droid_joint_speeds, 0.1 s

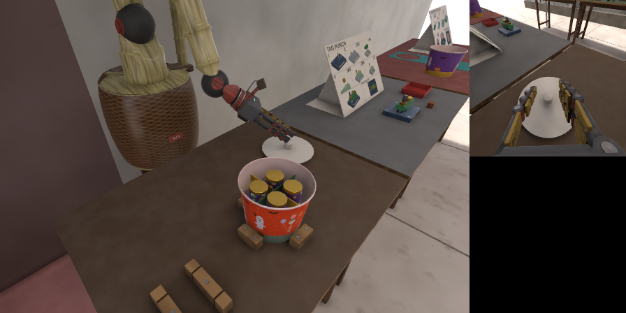R joints -11 -14 86 85 122 39 24, 533 246 86, 49 64 -59, 79 -62 -1, 50. Torso joints 243. Camera 1015 -343 528, -64 49 -59, 62 78 -2

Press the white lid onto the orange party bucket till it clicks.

[-0.05, 0.27, 0.17, -0.32, 0.16, 0.05, -0.16, 0.62, -0.001]
